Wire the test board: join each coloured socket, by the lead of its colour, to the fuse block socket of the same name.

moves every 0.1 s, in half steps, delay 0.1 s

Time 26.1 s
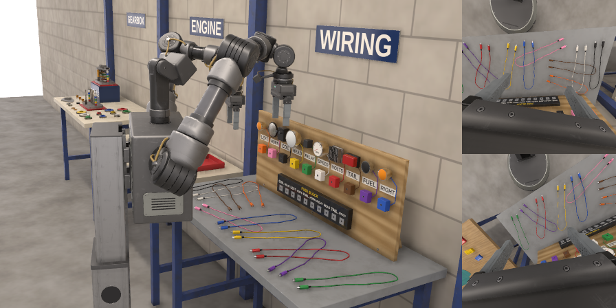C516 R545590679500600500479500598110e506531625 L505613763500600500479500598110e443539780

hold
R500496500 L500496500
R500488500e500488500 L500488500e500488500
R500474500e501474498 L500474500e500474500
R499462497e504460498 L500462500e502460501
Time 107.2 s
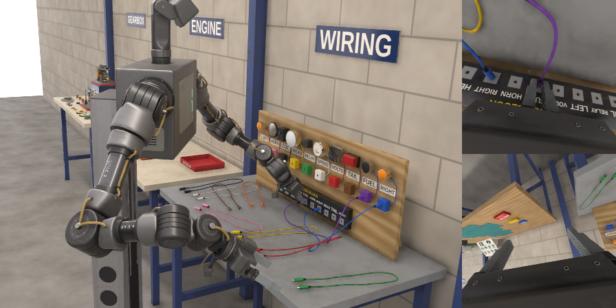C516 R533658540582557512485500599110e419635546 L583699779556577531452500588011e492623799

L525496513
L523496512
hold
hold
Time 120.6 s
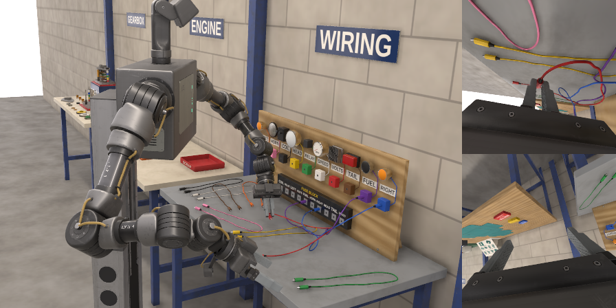C516 R533658540582557512485500599110e419635546 L545696730513576437598500520012e502603807

L513494540500456500500
L513492540500456500500
L513492540500458500500
L515490541501458498500
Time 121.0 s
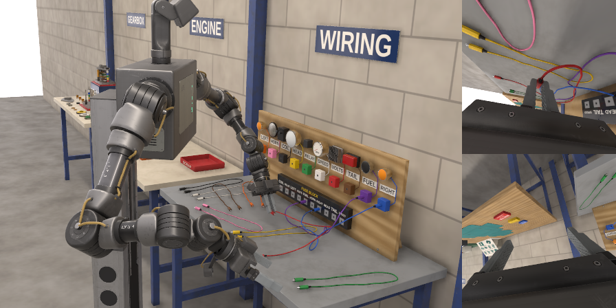C516 R533658540582557512485500599110e419635546 L547695738530577443588501548012e495601812

L515490541500456500500
L515490541500456500500
L514488539500458500500
L515486541501458498500
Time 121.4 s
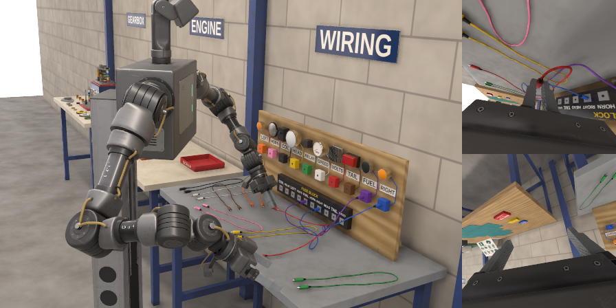C516 R533658540582557512485500599110e419635546 L550693746545577454570501571012e489599815

L515486541500456500500
L515486541500456500500
L513486540500456500500
L515486541501456498500
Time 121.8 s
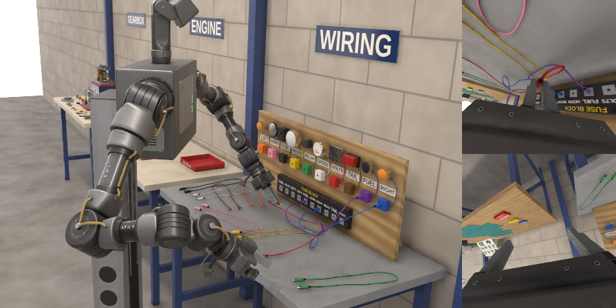C516 R533658540582557512485500599110e419635546 L553690754557577470547501588012e486597817

L513490540500458500500
L513494540500458500500
L513498540500456500500
L511504539500458500500e509510493
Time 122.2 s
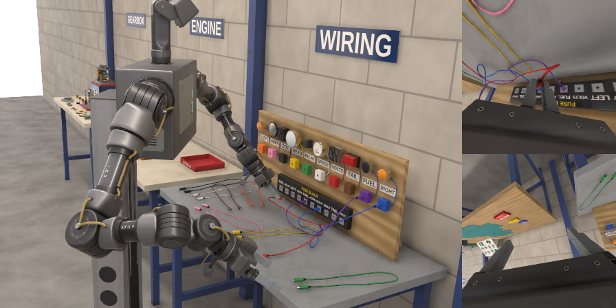C516 R533658540582557512485500599110e419635546 L556689763563577487519501598012e485597818

L511506539502458501500
L511508539502458501500
L510512538500456500500
L510514541500456500500
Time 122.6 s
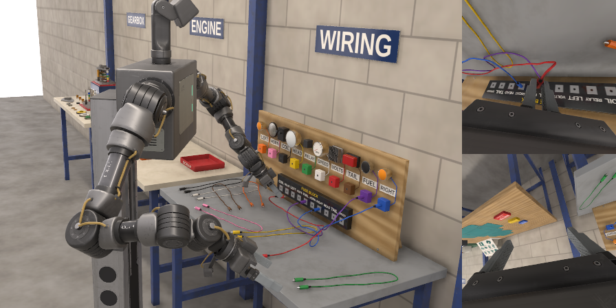C516 R533658540582557512485500599110e419635546 L558690770564577506490501600012e486599816

L514516543500456500500
L519518542500460500500
L527526540502466501500
L537530539502472501500
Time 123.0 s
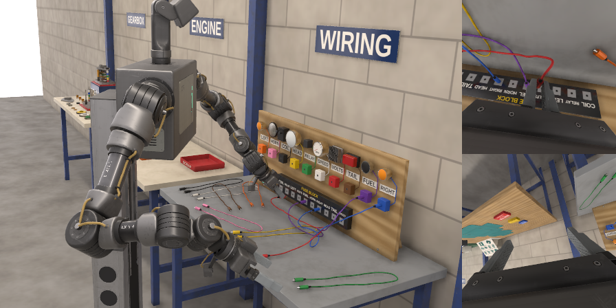C516 R533658540582557512485500599110e419635546 L561694779560577523462501593012e488604814

L548532533500482500500
L548528524500490500500
L542520516
L530510509
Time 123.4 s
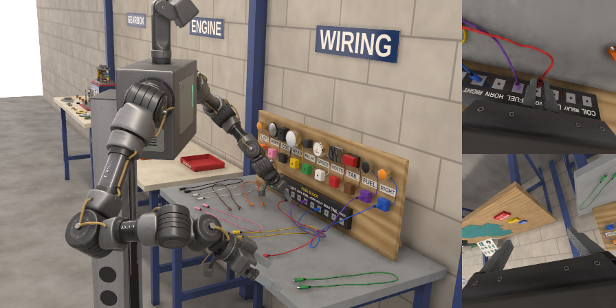C516 R533658540582557512485500599110e419635546 L570699784556577531452500588012e492610809

L517502503
hold
hold
hold
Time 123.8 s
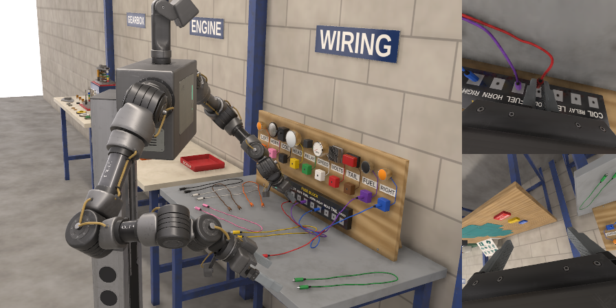C516 R533658539582557512485500599110e419635546 L573700785556577531452500588012e494611807

hold
L501498505
L504496512500498500500
L510494518
L516492519500498500500
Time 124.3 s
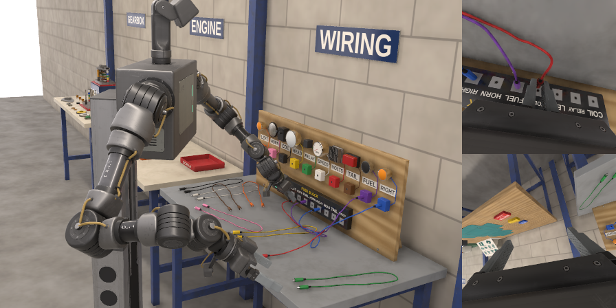C516 R533658540582557512485500599110e419635546 L574700786556577531452500587012e494611807

L519494518e513492498
L521496515
L522498513
L526498515
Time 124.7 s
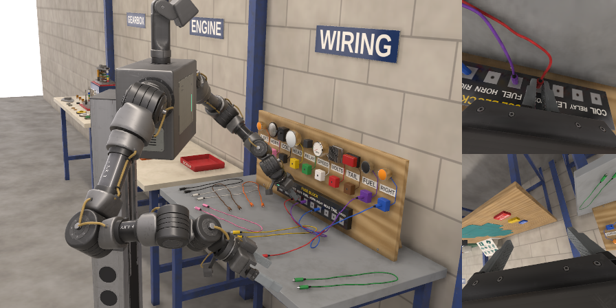C516 R532658539582557512485500599110e419635546 L577699789556577531451500587012e495610807

L526498515
L524498514
L526498515
hold
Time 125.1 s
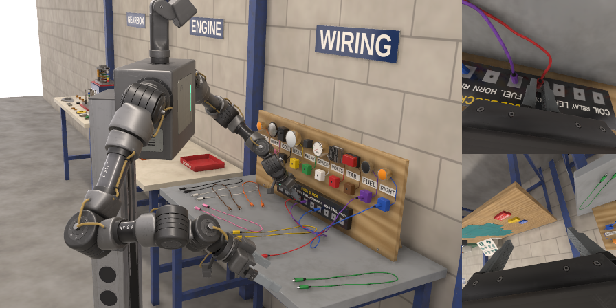C516 R532658539582556512485500599110e419635546 L578699790555578530452500588012e497610807

hold
L511498509
L499500502
L496500500
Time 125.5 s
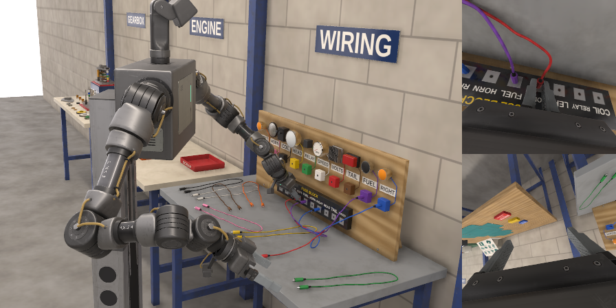C516 R532658539582556512485500599110e419635546 L578699790555578530452500588012e497610807

hold
hold
hold
hold
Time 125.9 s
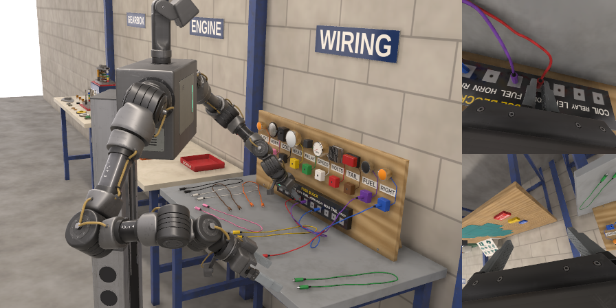C516 R533658539582557512485500599110e419635546 L578699790556577531451500587012e496610807

L498500499500500500518
hold
hold
hold
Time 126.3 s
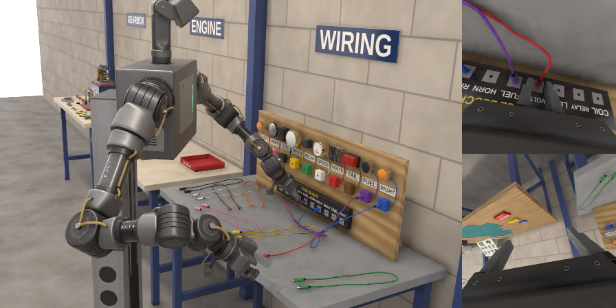C516 R533658540582557512485500599110e419635546 L577699790556577531451500587030e496610807

hold
L500500500
hold
hold
L497496498
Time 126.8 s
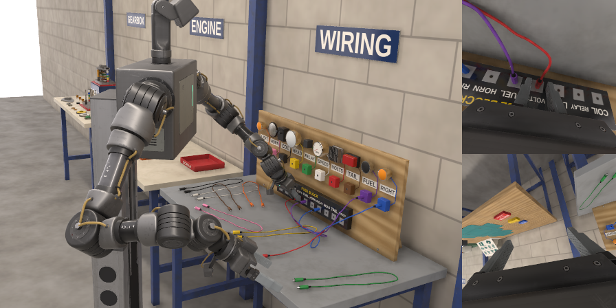C516 R533658540582557512485500599110e419635546 L577699789556577531451500587030e496610807

L493492496
L485482491
L470470484
L456462472500504500500
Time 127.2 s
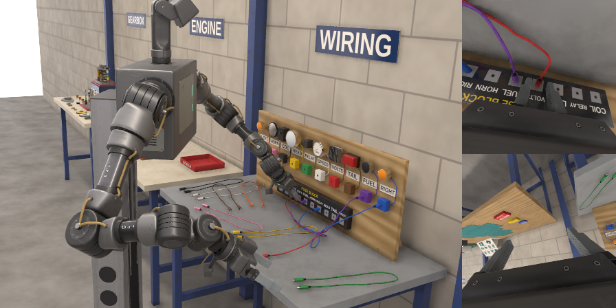C516 R533658540582557512485500599110e419635546 L576697789556577531451500587030e495609808

L446462461500510500500
L445468451500520500500
L453480446500528500500
L463492445500536500500
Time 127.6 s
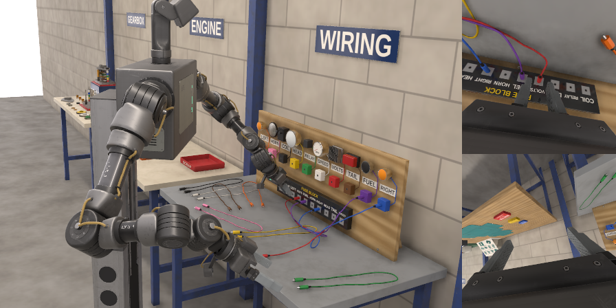C516 R533658540582557512485500599110e419635546 L566690782558577528457500590030e490604813

L470500445500540500500
L476502446500542500500
L481502449500542500500
L488502453500542500500e500490504
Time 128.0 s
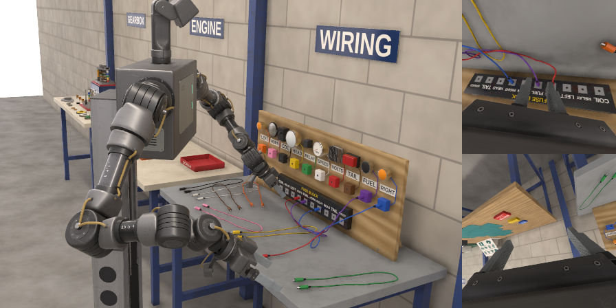C516 R533658540582557512485500599110e419635546 L560689771563577512481500598030e487602815

L491502453500542500500
L496502456498542499500
L497502459500542500500
L499502460500542500500
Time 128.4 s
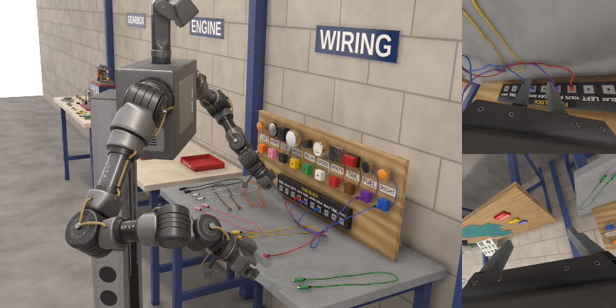C516 R533658539582557512485500599110e419635546 L558690761564577494510500600030e487600816

L499502460500540500500
L497504459499540502500
L496504456499542502500
L493504454500542500500
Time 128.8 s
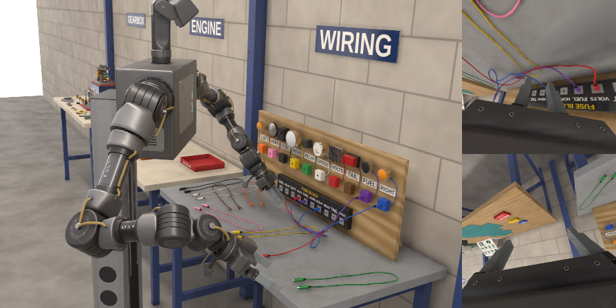C516 R533658540582557512485500599110e419635546 L557690753560577476537500593030e488600815

L490504454500542500500
L488504453500542500500
L487504452500542500500
L485506451500542500500
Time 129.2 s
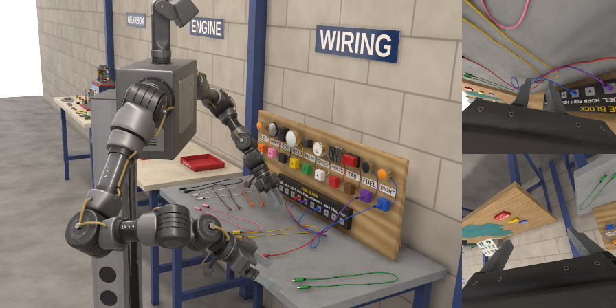C516 R533658540582557512485500599110e419635546 L556691744550577460562500578030e491600814

L486506454499542502500
L485506451499542502500e531506483
L487504452500542500500e535504481
L487504452500542500500
